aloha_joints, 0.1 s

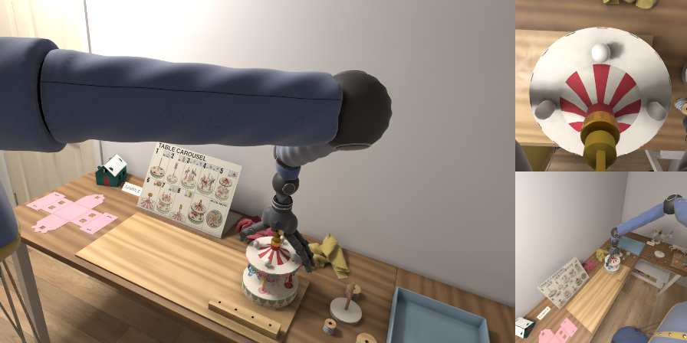R joints 93 41 -125 93 -57 0 -143, 771 -328 910, 1 1 -100, 25 -97 0, 152, tips 0 -119 156, 15 118 160, -15 118 160. Torso joints 896. Base. Camera 17 -803 1645, 71 54 -45, 65 -76 10
[1.618, 0.718, -2.176, 1.625, -0.988, 0.001, -2.495, 1.00, 0.000, -0.119, 0.156, 0.015, 0.118, 0.160, -0.015, 0.118, 0.160, 0.896, 0.000, 0.000, 0.000]

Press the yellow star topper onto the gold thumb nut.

[1.629, 0.718, -2.175, 1.633, -1.008, 0.007, -2.487, 1.00, 0.000, -0.118, 0.157, 0.015, 0.119, 0.160, -0.015, 0.119, 0.160, 0.895, 0.000, 0.000, 0.000]
